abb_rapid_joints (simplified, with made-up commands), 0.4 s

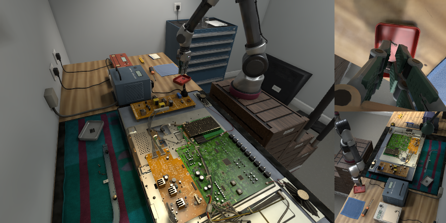R joints 42 20 128 1 33 -58, 523 -407 888, 0 2 -100, 26 -97 -2, 11. Camera 1070 546 1430, -32 -70 -64, -92 40 3
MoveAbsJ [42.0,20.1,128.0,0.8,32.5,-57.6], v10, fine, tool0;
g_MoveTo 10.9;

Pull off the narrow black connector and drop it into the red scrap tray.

MoveAbsJ [42.2,24.5,128.8,0.5,27.0,-57.6], v100, fine, tool0;
g_MoveTo 0.4;
